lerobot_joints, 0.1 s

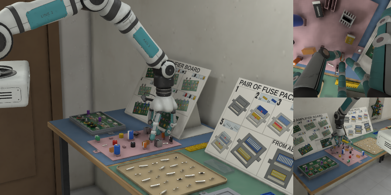R joints -19 64 75 0 42 36, 657 212 32, 0 0 -100, 96 -28 0, 19, tips 0 -18 146, 111 -36 131, 10 14 147, -10 14 147, -113 -37 129. Torso joints 761. Base. Camera 214 -1444 650, 21 94 -27, 98 -22 0
{"j1.pos": -19.5, "j2.pos": 63.9, "j3.pos": 74.6, "j4.pos": -0.2, "j5.pos": 41.6, "j6.pos": 36.0, "grip.pos": 12, "thumb_x.pos": 0.0, "thumb_y.pos": -17.5, "thumb_z.pos": 146.5, "index_x.pos": 110.6, "index_y.pos": -35.7, "index_z.pos": 131.3, "middle_x.pos": 10.3, "middle_y.pos": 13.9, "middle_z.pos": 146.5, "ring_x.pos": -10.2, "ring_y.pos": 13.9, "ring_z.pos": 146.7, "little_x.pos": -112.6, "little_y.pos": -36.8, "little_z.pos": 128.9, "t1.pos": 761.3, "forward.pos": 0.0, "left.pos": 0.0, "turn_left.pos": 0.0}

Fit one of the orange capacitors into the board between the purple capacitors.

{"j1.pos": -19.5, "j2.pos": 64.3, "j3.pos": 74.4, "j4.pos": -0.2, "j5.pos": 41.2, "j6.pos": 36.0, "grip.pos": 12, "thumb_x.pos": 0.0, "thumb_y.pos": -17.2, "thumb_z.pos": 146.2, "index_x.pos": 113.9, "index_y.pos": -36.7, "index_z.pos": 127.9, "middle_x.pos": 9.9, "middle_y.pos": 13.8, "middle_z.pos": 146.5, "ring_x.pos": -10.3, "ring_y.pos": 14.2, "ring_z.pos": 146.8, "little_x.pos": -112.7, "little_y.pos": -36.9, "little_z.pos": 128.8, "t1.pos": 761.3, "forward.pos": -0.1, "left.pos": 0.1, "turn_left.pos": 0.0}
